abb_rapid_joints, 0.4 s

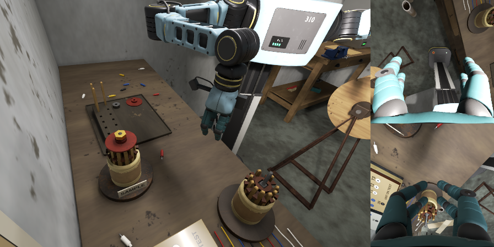R joints 72 69 -70 107 -96 94 68, 456 -326 1070, 2 0 -100, -85 52 -1, 17, tips 18 -16 131, 19 17 131, -19 17 131, -19 -17 131. L joints 120 43 -93 104 -64 101 -27, 421 150 1259, 0 0 -100, 0 -100 0, 112, tips 19 66 131, 19 -66 131, -19 -66 131, -19 66 131. Torso joints 811. Base. Camera 819 -469 1390, -76 13 -63, 7 99 11
T_ROB_R: MoveAbsJ [72.0,69.5,-70.3,107.3,-95.8,93.6,68.0], vmax, fine, tool0;
T_ROB_R: g_MoveTo 17.2;
T_ROB_R: Set_thumb [18.3,-16.4,130.5];
T_ROB_R: Set_index [18.6,16.9,130.8];
T_ROB_R: Set_middle [-18.6,17.1,130.5];
T_ROB_R: Set_ring [-18.6,-16.8,130.6];
T_ROB_L: MoveAbsJ [120.2,43.4,-93.1,104.4,-64.3,101.1,-27.0], vmax, fine, tool0;
T_ROB_L: g_MoveTo 111.7;
T_ROB_L: Set_thumb [18.6,66.1,131.0];
T_ROB_L: Set_index [18.6,-66.1,131.0];
T_ROB_L: Set_middle [-18.6,-66.1,131.0];
T_ROB_L: Set_ring [-18.6,66.1,131.0];
Set_torso [810.6];
Set_base [0.0,0.0,0.0];

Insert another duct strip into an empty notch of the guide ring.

T_ROB_R: MoveAbsJ [67.6,94.7,-70.4,119.1,-89.8,86.4,45.3], vmax, fine, tool0;
T_ROB_R: Set_index [18.6,16.7,130.8];
T_ROB_R: Set_middle [-18.6,16.6,130.5];
T_ROB_R: Set_ring [-18.6,-16.9,130.5];
T_ROB_L: MoveAbsJ [120.3,43.3,-93.1,104.2,-64.3,101.2,-27.1], vmax, fine, tool0;
Set_base [0.0,-0.1,0.0];
